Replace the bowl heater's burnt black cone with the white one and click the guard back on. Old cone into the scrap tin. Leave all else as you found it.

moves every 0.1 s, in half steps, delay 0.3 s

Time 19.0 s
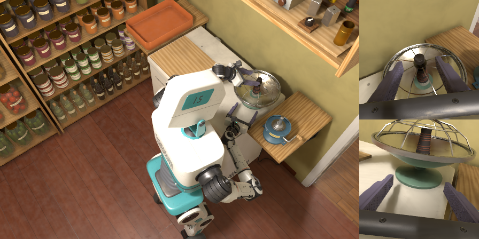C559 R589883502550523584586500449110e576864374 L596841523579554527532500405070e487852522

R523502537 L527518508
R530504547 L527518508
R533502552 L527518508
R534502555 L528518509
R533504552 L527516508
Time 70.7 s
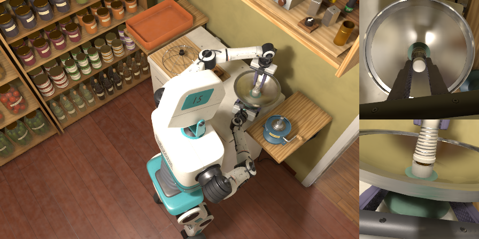C559 R603886525550521584586499449110e571856395 L603859525500600500573500432029e529799519

L503502502500608500500
L504502501501608498500
L503502500501608498500
L503502500500608500500
L503502500500608500500
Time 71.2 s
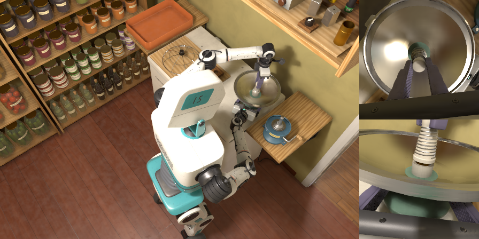C559 R603886525550521584586499449110e571856395 L603859526500600500480500402029e529799519

L503502500501608498500
L503502500500608500500
L503502500500608500500
L503502500498608499500
L503502500498608499500
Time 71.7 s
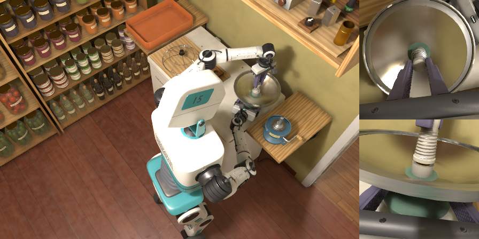C559 R603886525550521584586499449110e571856395 L603859526500600500406500466029e529799519

L501502498498608499500
L501502498500608500500
L501502498498608499500
L501502498498608499500
L500502500500584500511
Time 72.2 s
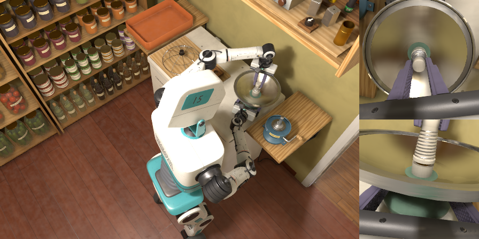C559 R603886525550521584586499449110e571856395 L604859526500600501422499563029e529799519

L500502500500540500500
hold
hold
hold
hold
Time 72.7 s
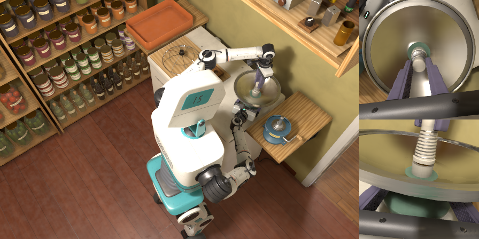C559 R603886525550521584586499449110e571856395 L604859526500600501471499596031e529799519

hold
hold
L502502501497454500500
L502502501497408500500
L502502501500394500500
L500502503500394500500
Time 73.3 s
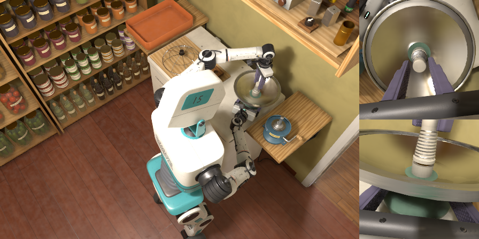C559 R603886525550521584586499449110e571856395 L603859525500600500457500590040e529799519

L500502503500392500500
L502502501500392500500
L503502500499392502500
L502502501499392502500
L502502501500392500500
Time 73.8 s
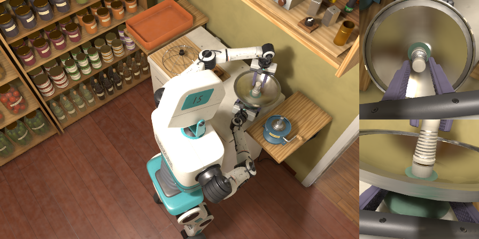C559 R603886525550521584586499449110e571856395 L603859526500600501401500511040e529800519

L502502501500394500500e494492501
L502502501500394500500
L500500503500392500500
L502500501500392500500
L500502503500392500500
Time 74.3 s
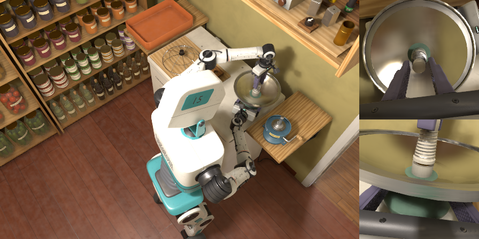C559 R603886525550521584586499449110e571857395 L604859525500600500439500421040e529799519

L502502501500392500500
L502502501500392500500
L502502501500392500500
L500502503500392500500
L500502503500394500500
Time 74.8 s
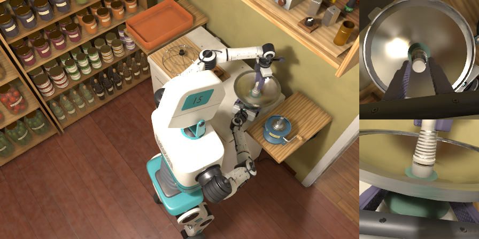C559 R603886525550521584586499449110e571857395 L604859525500600500536500407040e529798519

L502502501500394500500
L502502501500392500500
L502502501500392500500
L500502503500392500500
L502502501500400500460
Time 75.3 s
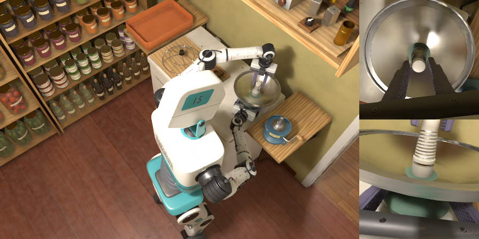C559 R603886525550521584586499449110e571857395 L604859525500600500598500482040e529799519

L500502500499438502500
L500502500499478502500
hold
L502502501500508500500
L502502501500546500500
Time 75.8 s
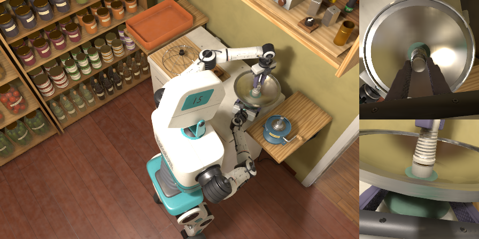C559 R603886525550521584586499449110e571857395 L603859525500600500587500549029e529799519

L502502501500586500500
L502502501500604500500
L502502501500608500500
L502502501500608500500
L502502501500608500500
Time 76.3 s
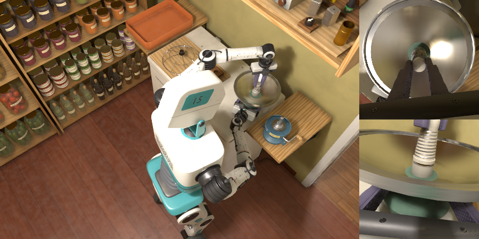C559 R603886525550521584586499449110e571857395 L603859525500600500600500497029e529799519

L503502502500608500500
L503502502500608500500
L503502502500608500500
L503502502500608500500
L503502502500608500500
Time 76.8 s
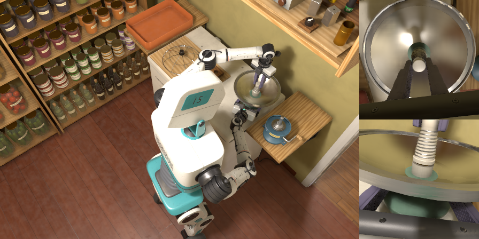C559 R603886525550521584586499449110e571857395 L603859525500600500549500413029e529799519

L504502501500608500500
L503502500500608500500
L503502500500608500500
L503502500500608500500
L503502500500608500500
